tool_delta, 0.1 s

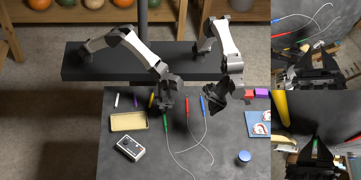R 105 1479 1036, 3 84 -54, 100 0 5, 13. L 300 1300 911, -56 79 -24, 2 -27 -96, 29. Camera 1496, -2 78 62, 100 2 0

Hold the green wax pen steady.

R483497477494501491490 L489493514504499503500
